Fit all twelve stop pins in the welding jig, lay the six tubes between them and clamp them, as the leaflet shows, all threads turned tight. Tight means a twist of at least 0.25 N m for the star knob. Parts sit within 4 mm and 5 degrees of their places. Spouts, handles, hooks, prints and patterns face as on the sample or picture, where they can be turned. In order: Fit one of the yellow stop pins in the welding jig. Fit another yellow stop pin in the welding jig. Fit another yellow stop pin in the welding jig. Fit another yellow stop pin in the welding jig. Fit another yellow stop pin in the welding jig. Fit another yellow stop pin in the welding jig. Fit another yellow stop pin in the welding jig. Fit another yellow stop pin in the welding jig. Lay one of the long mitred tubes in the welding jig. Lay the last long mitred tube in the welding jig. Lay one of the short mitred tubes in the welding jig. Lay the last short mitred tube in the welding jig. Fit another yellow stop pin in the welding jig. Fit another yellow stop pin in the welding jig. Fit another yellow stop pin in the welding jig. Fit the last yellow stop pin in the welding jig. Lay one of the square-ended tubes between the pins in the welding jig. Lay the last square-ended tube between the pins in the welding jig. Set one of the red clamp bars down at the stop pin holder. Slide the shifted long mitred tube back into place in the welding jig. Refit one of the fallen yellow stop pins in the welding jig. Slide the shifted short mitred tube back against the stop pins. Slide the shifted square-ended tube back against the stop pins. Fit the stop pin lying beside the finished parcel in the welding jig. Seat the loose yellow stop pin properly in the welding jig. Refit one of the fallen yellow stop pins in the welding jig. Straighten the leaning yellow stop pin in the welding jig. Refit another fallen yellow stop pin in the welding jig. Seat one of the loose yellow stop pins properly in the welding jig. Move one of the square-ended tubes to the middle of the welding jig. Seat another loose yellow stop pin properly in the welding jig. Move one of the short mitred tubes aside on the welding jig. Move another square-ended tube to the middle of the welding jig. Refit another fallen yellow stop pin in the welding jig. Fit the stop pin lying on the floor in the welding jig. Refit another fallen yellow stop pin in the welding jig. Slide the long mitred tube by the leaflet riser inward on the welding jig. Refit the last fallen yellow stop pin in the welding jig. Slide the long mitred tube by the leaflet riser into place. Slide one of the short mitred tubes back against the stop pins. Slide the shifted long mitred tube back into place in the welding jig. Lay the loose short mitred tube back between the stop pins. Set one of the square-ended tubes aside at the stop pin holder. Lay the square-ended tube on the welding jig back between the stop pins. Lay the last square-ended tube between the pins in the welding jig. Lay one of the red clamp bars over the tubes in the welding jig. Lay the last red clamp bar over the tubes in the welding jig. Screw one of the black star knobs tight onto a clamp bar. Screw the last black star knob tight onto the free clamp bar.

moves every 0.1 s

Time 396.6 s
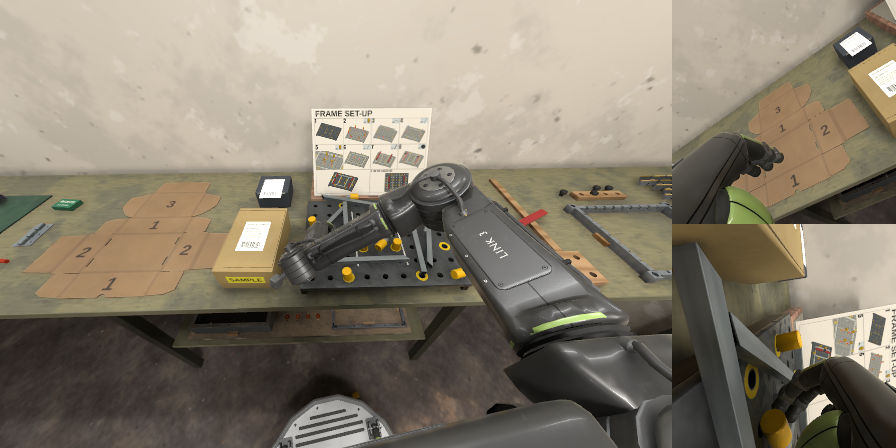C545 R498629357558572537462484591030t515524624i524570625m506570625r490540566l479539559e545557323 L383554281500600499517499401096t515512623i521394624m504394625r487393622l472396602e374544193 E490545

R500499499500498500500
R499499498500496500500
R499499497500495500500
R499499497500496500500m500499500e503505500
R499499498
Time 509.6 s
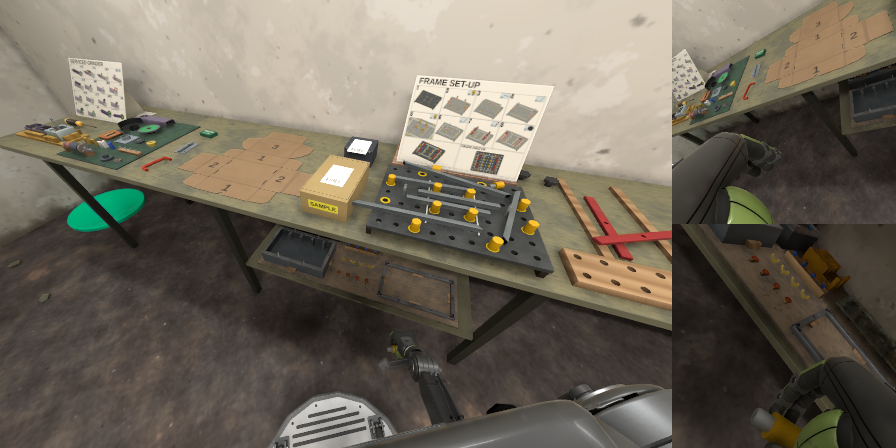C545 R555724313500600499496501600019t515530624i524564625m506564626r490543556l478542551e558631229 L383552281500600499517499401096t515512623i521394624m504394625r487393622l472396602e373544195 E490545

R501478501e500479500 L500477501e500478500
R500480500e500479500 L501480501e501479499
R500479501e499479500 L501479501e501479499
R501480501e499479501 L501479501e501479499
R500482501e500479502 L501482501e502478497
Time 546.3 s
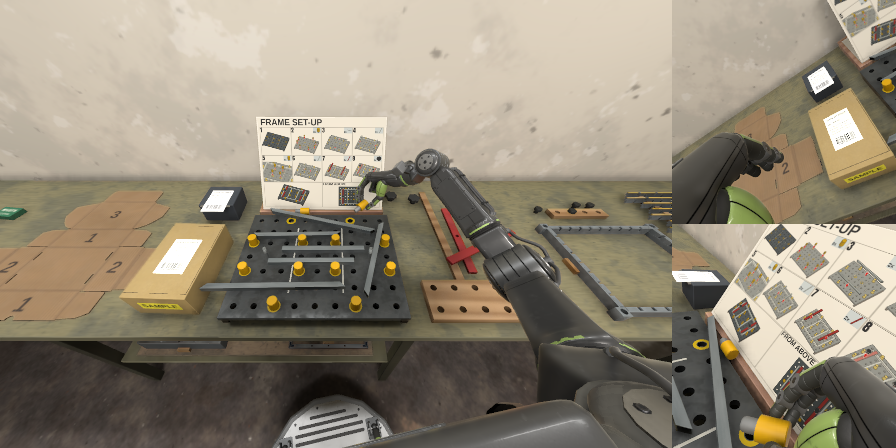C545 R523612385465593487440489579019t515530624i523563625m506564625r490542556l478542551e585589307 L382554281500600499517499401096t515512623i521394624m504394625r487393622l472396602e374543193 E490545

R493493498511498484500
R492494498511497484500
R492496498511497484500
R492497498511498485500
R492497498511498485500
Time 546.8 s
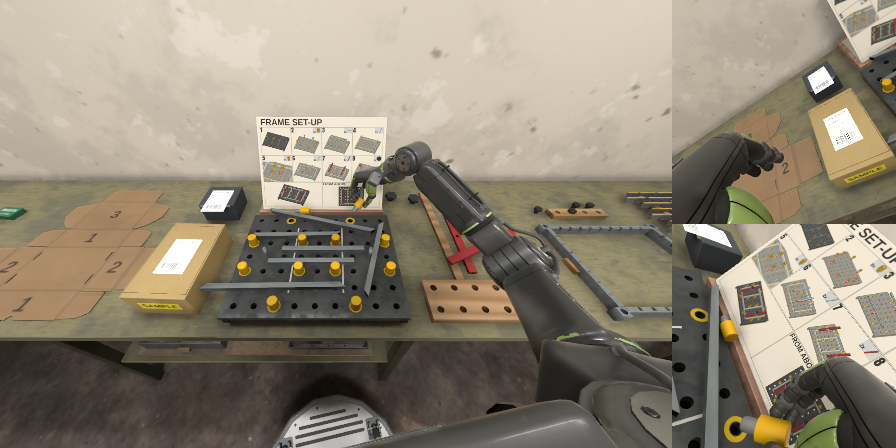C545 R520611385492600504434492575019t515530624i523563625m506564625r490542556l478542551e584586309 L382554281500600499517499401096t515512623i521394624m504394625r487393622l472396602e374543193 E490545

R493498497511497485500
R493500497512497485500
R493500498512498485500
R493501498512498485500
R493501498512497486500
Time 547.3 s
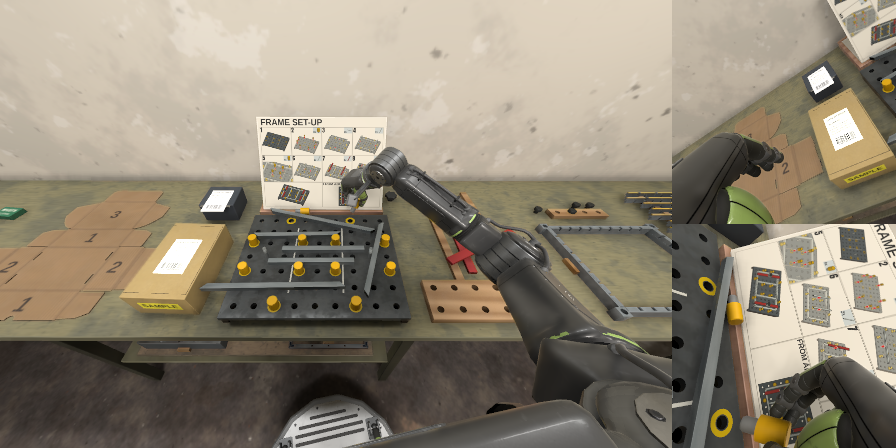C545 R517610385522594528429496570019t516530624i523563625m506564625r490542556l478542551e581586311 L382554281500600499517499401096t515512623i521394624m504394625r487393622l472396602e374543193 E490545

R493503497513497486500
R494503497513498485500t500516495r499501499
R494506497513498486500
R493507498513497486500
R494513498512498487500
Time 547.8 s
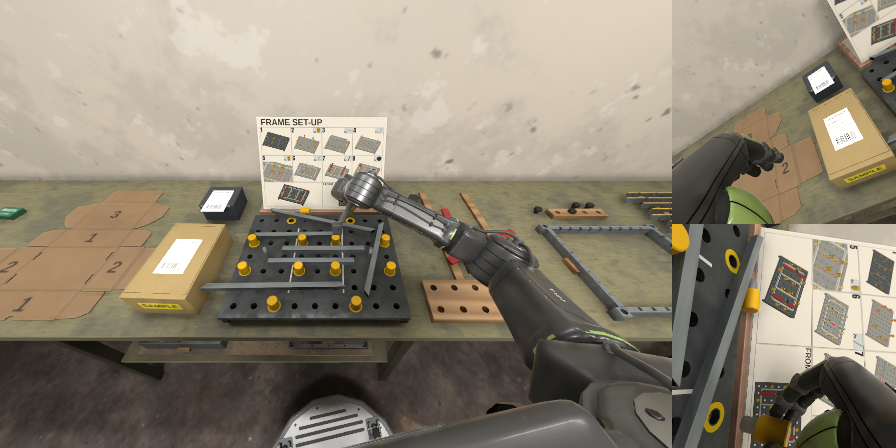C545 R513613385543576550425499566019t515530624i523563625m506564625r490543556l478542551e578588311 L382554281500600499517499401096t515512623i521394624m504394625r487393622l472396602e374543193 E490545

R496516499511498489500
R498518499
R500516499502499498500e499505498
R501509499e500501500
hold
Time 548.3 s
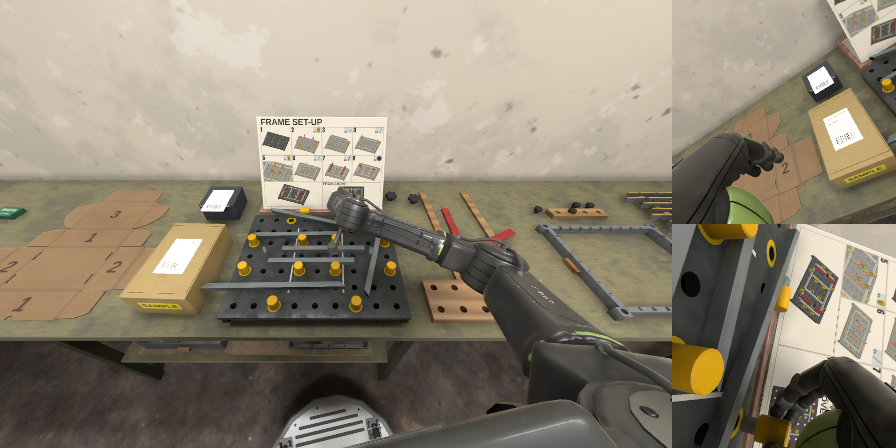C545 R512621385549566557423501564019t515530624i523563625m506564625r490543556l478542551e576591310 L383554281500600499517499401096t515512623i521394624m504394625r487393622l472396602e374543193 E490545

R501499499
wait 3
R501501499501500500500
R501504498502500499500
R501505498
R501504499t499516495
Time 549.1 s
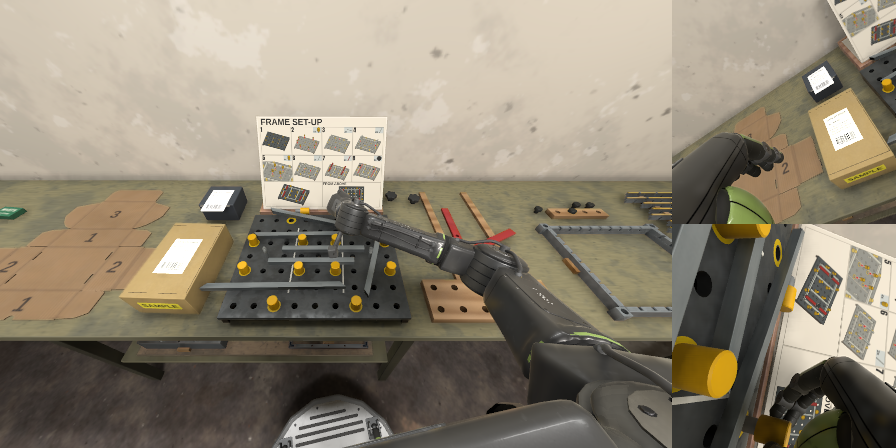C545 R512622385549564559423500564019t516530624i523563625m506564625r490543556l478542551e576592309 L382554281500600499517499401096t515512623i521394624m504394625r487393622l472396602e374543193 E490545

R501504499
R501504499
hold
hold
hold
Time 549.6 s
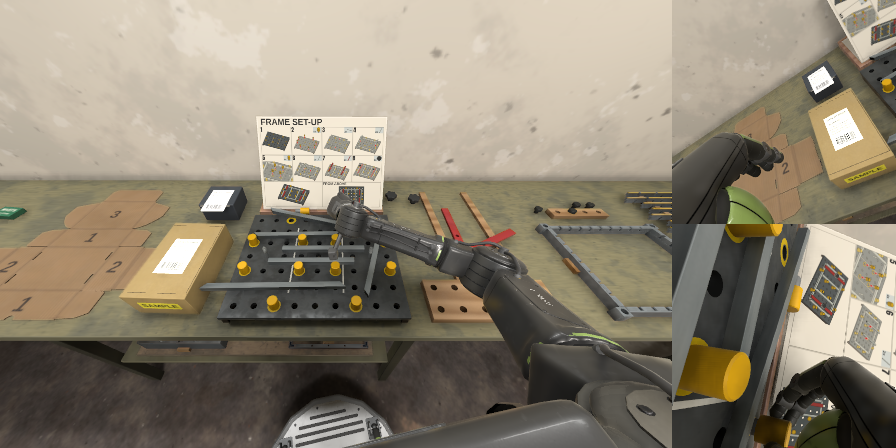C545 R512624385549564559423500564019t515530624i523563625m506564625r490543556l478542551e576593309 L382554281500600499517499401096t515512623i521394624m504394625r487393622l472396602e374543193 E490545

R501501499
R501504499
R501506499
R501506499
hold
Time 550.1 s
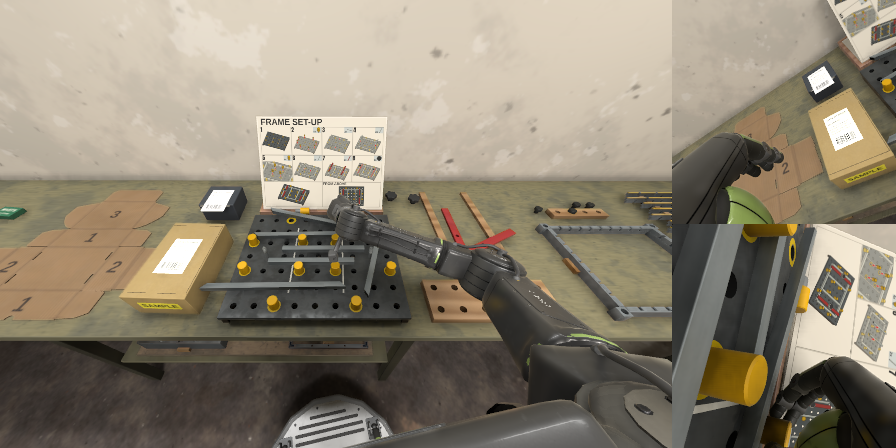C545 R512627385549564559423500564019t515530624i523563625m506564625r490543556l478542551e576594308 L382554281500600499517499401096t515512623i521394624m504394625r487393622l472396602e374543193 E490545

hold
hold
R501499499t500508498i500496499m500495498
Rt500499500i500499500m500499500
Rt500498500i500502500m500502500
Rt500496500i500505500m500504500
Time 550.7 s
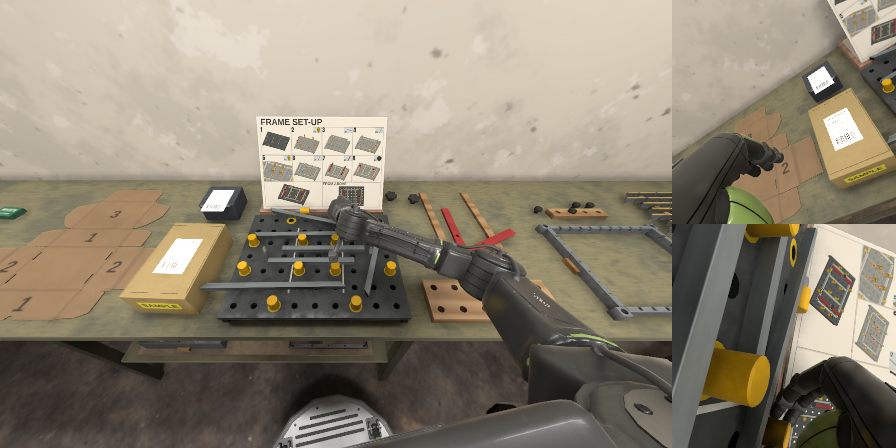C545 R512627385549564559423500564023t515527624i524564625m506565625r490543556l478542551e576594308 L382554281500600499517499401096t515512623i521394624m504394625r487393622l472396602e374543193 E490545

Rt500497500i500505500m500505500
hold
Ri500502500r500499502l500499501
Rt500499500m500501500r500498506l501498505
R501495499r500499505l500499504
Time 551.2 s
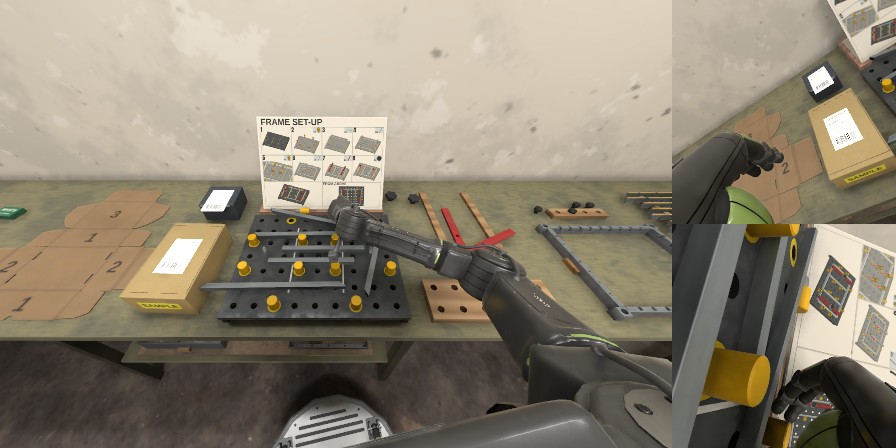C545 R512627385549564559423500564030t515525624i524569625m506570626r490541559l478540553e575594308 L382554281500600499517499401096t515512623i521394624m504394625r487393622l472396602e374543193 E490545

R501488499r500499507l501499506
R500479500499502501500
R497473500498505503500r500499504l501499504
R494475500496508505500r500500502l500500502
R491485501494512506500
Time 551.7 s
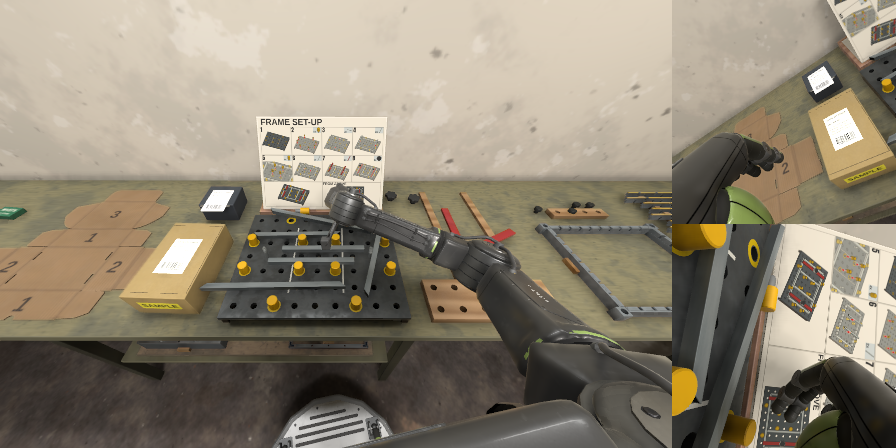C545 R510617385551569551429500571030t515524624i524569625m506570625r490540565l478539559e572591311 L382554281500600499517499401096t515512623i521394624m504394625r487393622l472396602e374543193 E490545

R490493501493514507500r500500501l500500501
R490497501492515509500
R491498501493515509500
R490498500494514509500e477495505
R490498500495514510500
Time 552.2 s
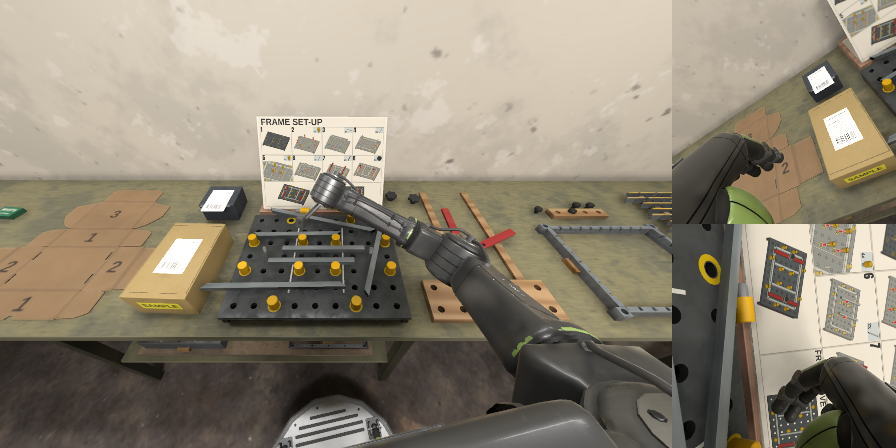C545 R504617385549583527451501587030t515524624i524569625m506570625r490540566l478539560e559590314 L383554281500600499517499401096t515512623i521394624m504394625r487393622l472396602e374543193 E490545

R491497501496515510500
R491498500496515510500
R491498500496515510500
R492498500497514511500
R492498500497514511500
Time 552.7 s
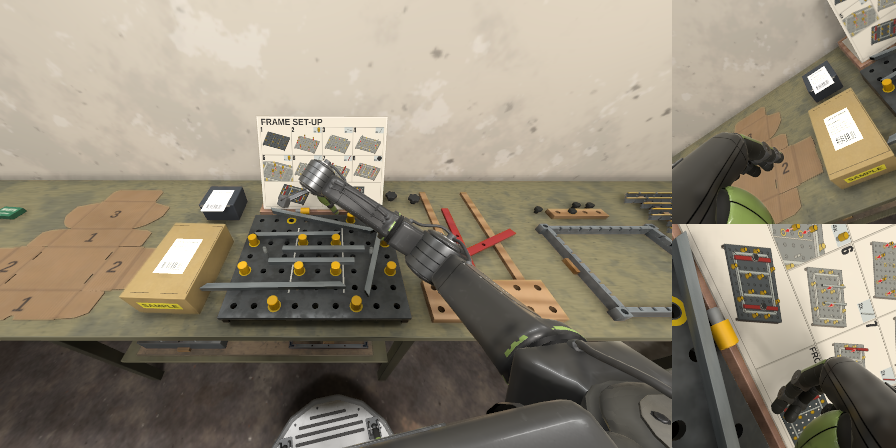C545 R499616385537592509476500597030t515524624i524569625m506570625r490540566l478539560e549588315 L383554281500600499517499401096t515512623i521394624m504394625r487393622l472396602e374543193 E490545

R492498500498514511500
R492498500499515511500
R492498500499515511500
R491499499499514511500
R492498499500514511500
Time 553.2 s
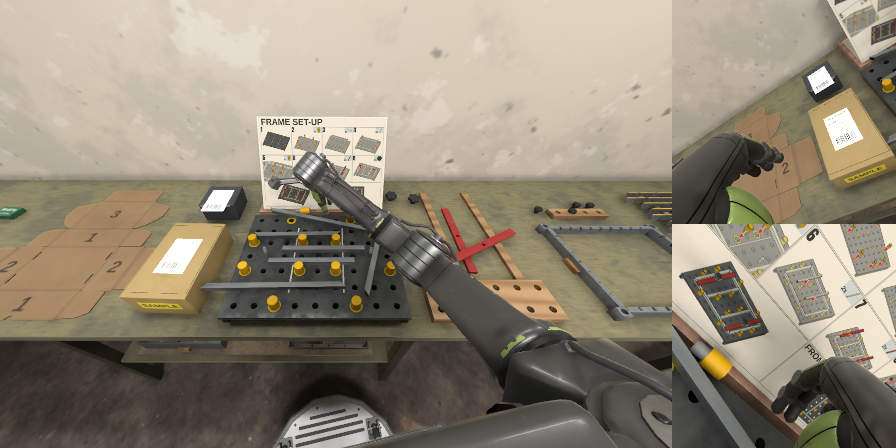C545 R493616385519598498503501600030t515524624i524569625m506570625r490540566l478539560e542588314 L383554281500600499517499401096t515512623i521394624m504394625r487393622l472396602e374543193 E490545

R492499499501515511500
R492500499502515511500
R492503499502514510500
R494507499502511508500
R497510499502506505500
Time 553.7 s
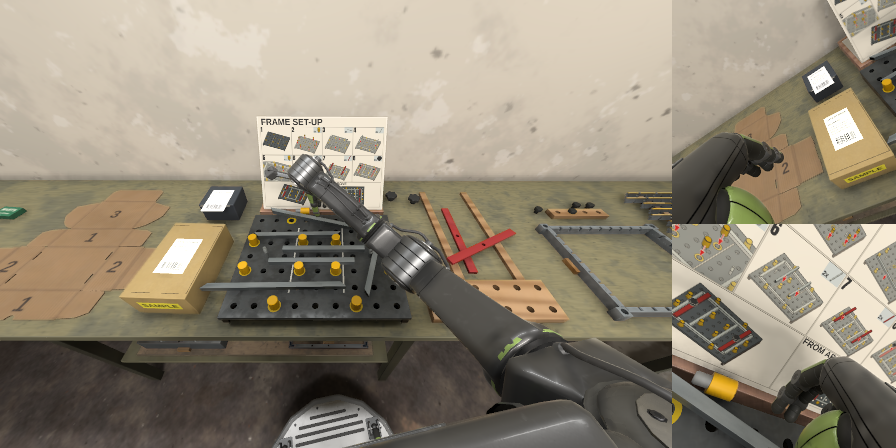C545 R488619385501600499527501596030t515524624i524569625m506570625r490540566l478539560e537590313 L383554281500600499517499401096t515512623i521394624m504394625r487393622l472396602e374543193 E490545

R500510499
R501505499
R501500499500500500500
hold
hold
R501503499t500503500i500499500m500498500
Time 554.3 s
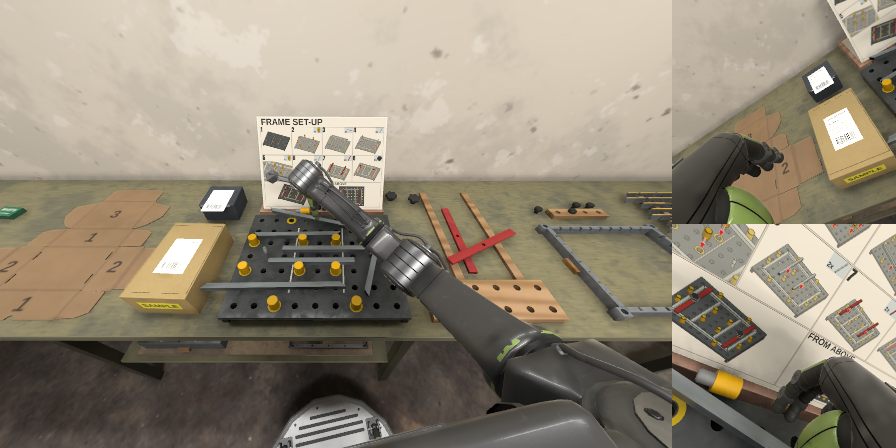C545 R488621385500600499528500596030t515524624i524569625m506570625r490540566l478539560e537591312 L383554281500600499517499401096t515512623i521394624m504394625r487393622l472396602e374543193 E490545

R501508499t501508498i500497499m500496498r500500498l501500499
R501513499t500503500i500499500m500498500r501500500l501500500
R501514500t501508498i499496499m500496498r500500498l500500498
R501513499t500499500i500501500m500500501r500500501l500500501
R501510499t500506498i500497499m500497499r500500499l500500499
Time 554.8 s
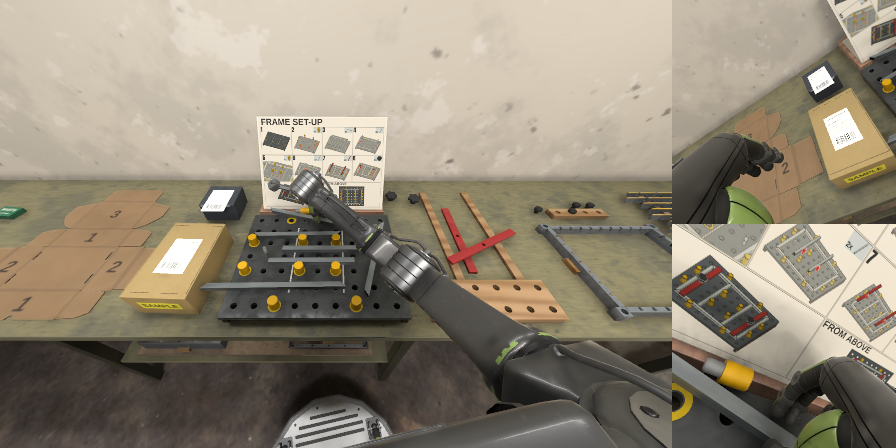C545 R488628385500600499528501596019t516532623i523566624m506566624r490540565l479539559e537594310 L383554281500600499517499401096t515512623i521394624m504394625r487393622l472396602e374543193 E490545

R501505499t499498501i500501501m500501501r500500501l500500501
Rt500504499i500498500m500498499r500500499l500500499e501498501
Rt500494502i500501501m500502501r500500501l500500501
Rt500495501
Rt500500501i500497500m500497501
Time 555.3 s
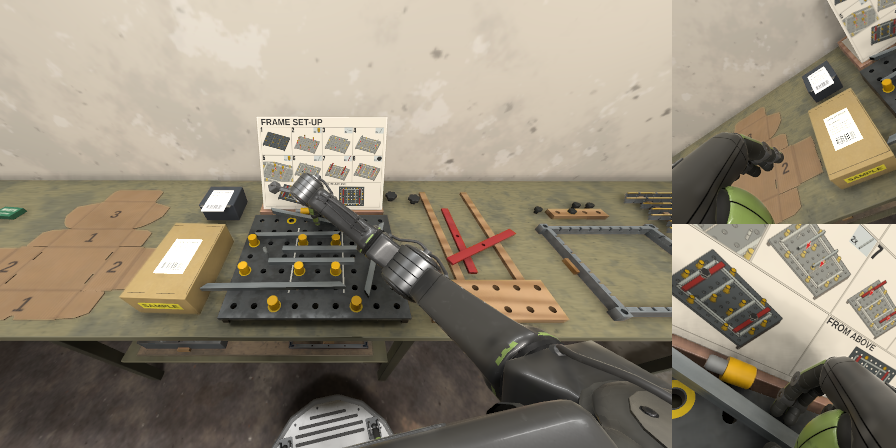C545 R487629385500600500528500596023t515528624i524567625m506567625r490540566l478539560e538594310 L383554281500600499517499401096t515512623i521394624m504394625r487393622l472396602e374543193 E490545

Ri500496500
Ri500495500m500495500
Rt500504500i500496500m500495500
Ri500495500m500495500
Rt499503500i500495500m500499500
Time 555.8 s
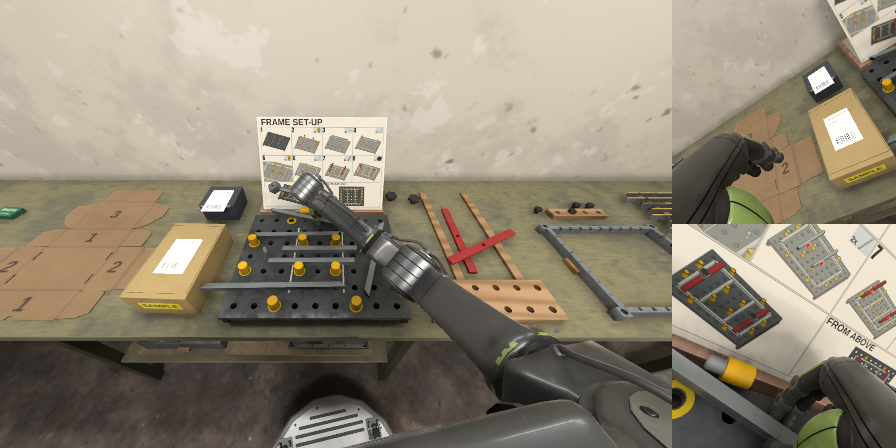C545 R488629385500600500528500596013t516532624i524560626m506560626r490540566l478539560e538594310 L383554281500600499517499401096t515512623i521394624m504394625r487393622l472396602e374543193 E490545

Rt499500500i500499500m500499499
Rt500507498i499498499m500496498r500500499l501500499
Rt501514496i499495498m500493497r500500497l501500497
Rt502517494i499493497m499492497
Rr500500497
R502498498500498500500t502517494i499492497m499491496r500500497l501500497
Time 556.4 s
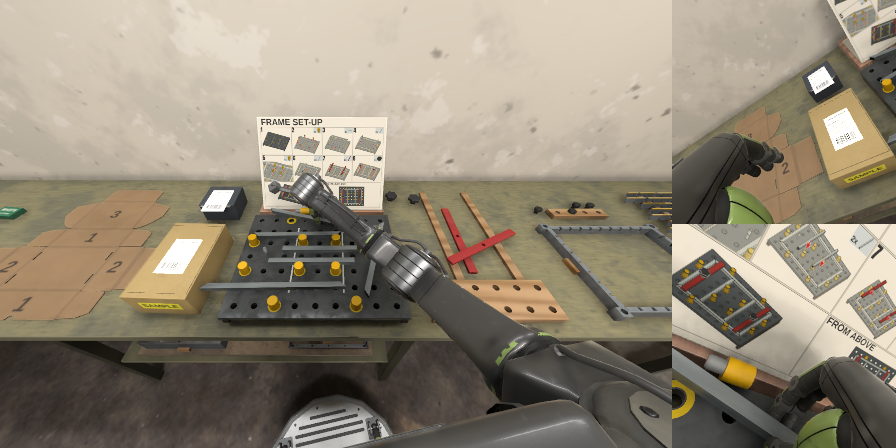C545 R488629385500600499528500596010t515534624i524560625m506559625r490540563l479539557e538594310 L383554281500600499517499401096t515512623i521394624m504394625r487393622l472396602e374543193 E490545

R502497496500494500500
R501497493500490501500r500500497
R501498491500487501500m500491497r500500497l500500498
R502499491500487500500
R501498492500487500500
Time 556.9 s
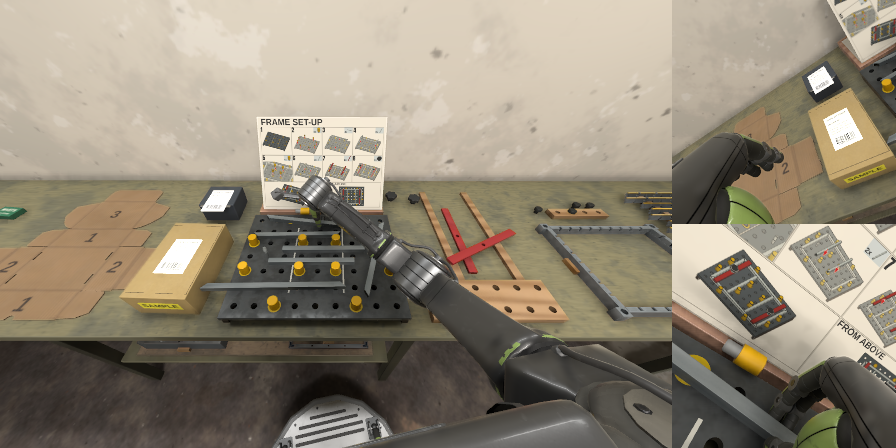C545 R488629381500600499508501600010t516534624i524560625m506559626r490540559l479539553e544597309 L383554281500600499517499401096t515512623i521394624m504394625r487393622l472396602e374543193 E490545

R501499493500489500500r500501498l500501498
R501500495500492500500
R501500497
R501499498500498501500t500516494m499492496r499501499l500501499
hold
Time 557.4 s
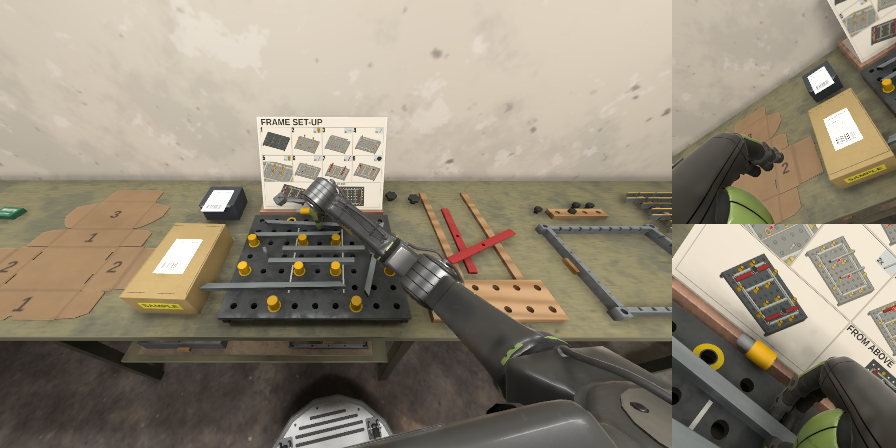C545 R488629379500600500497500600010t516534624i524560625m506558625r490541557l479541551e547599309 L383554281500600499517499401096t515512623i521394624m504394625r487393622l472396602e374543193 E490545

R501499499500500500500
R501499499m500493497r500502499l500501500
R501499499501498500500
R501499499501496500500
R501498499501495501500
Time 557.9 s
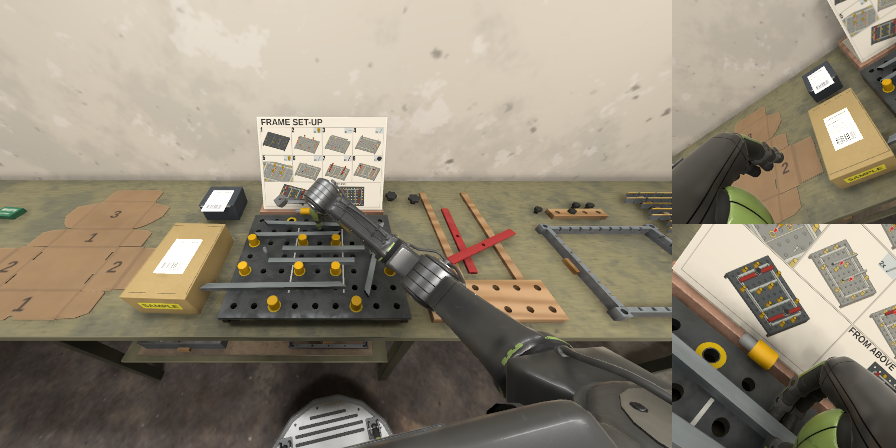C545 R488629379500600501494500600010t516534624i524560625m506558625r490543556l478542551e548599308 L383554281500600499517499401096t515512623i521394624m504394625r487393622l472396602e374543193 E490545

R501498499501495501500
R501498500501496500500
hold
hold
R501498499
